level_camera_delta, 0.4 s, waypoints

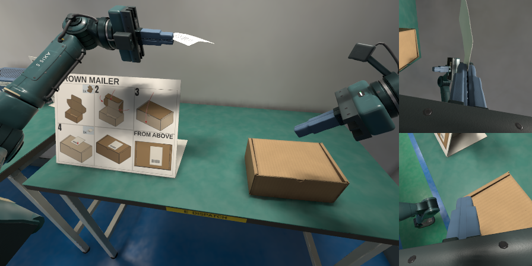R 213 216 296, -64 71 31, 43 -1 90, 0. L -75 74 476, 100 5 -5, 4 -98 -19, 0. Base. Head 20 37. Camera 452, 0 60 80, 100 0 0

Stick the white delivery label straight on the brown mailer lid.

R499500500500500500501 L499500500500500500499 B498454489
